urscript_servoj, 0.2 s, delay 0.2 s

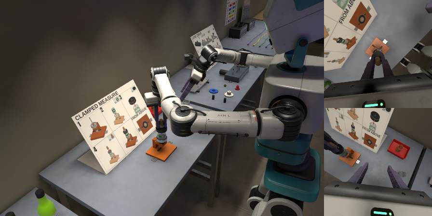R joints 76 31 -64 108 -120 94 50, 538 -91 213, 45 14 -88, 29 -96 0, 74. L joints 87 23 -80 74 -95 98 2, 548 130 165, 0 0 -100, -75 -67 0, 25. Torso joints 390. Base. Camera 64 990 871, 41 -74 -53, -88 -47 -3
servoj([1.3195, 0.5494, -1.1161, 1.8834, -2.0879, 1.6359, 0.8752]) # right
rq_move(108) # right
servoj([1.5197, 0.4083, -1.3889, 1.2951, -1.6593, 1.7134, 0.0335]) # left
rq_move(206) # left
set_torso([0.390])
set_base([0.000, 0.000, 0.0000])

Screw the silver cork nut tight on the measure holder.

servoj([1.3198, 0.5484, -1.1163, 1.8829, -2.0881, 1.6363, 0.8755]) # right
servoj([1.5292, 0.4138, -1.4090, 1.2984, -1.6463, 1.7009, -0.8208]) # left
rq_move(254) # left
set_base([0.000, 0.000, -0.0001])
